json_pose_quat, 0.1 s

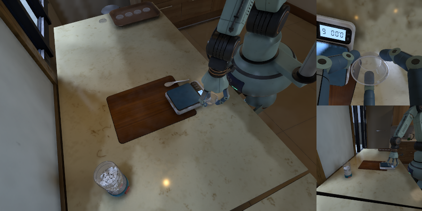R 279 145 80, 0 1 -100, 26 96 1, 38, tips 0 -25 146, 24 13 146, -24 14 146. Camera 606 503 659, -17 -58 -79, -92 38 -8
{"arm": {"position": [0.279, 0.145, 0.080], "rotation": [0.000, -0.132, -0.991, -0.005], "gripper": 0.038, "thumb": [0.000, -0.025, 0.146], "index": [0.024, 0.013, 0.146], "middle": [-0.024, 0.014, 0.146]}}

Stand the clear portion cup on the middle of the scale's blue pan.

{"arm": {"position": [0.306, 0.102, 0.080], "rotation": [-0.001, -0.208, -0.978, -0.001], "gripper": 0.023, "thumb": [0.000, -0.023, 0.145], "index": [0.021, 0.012, 0.145], "middle": [-0.022, 0.013, 0.145]}}
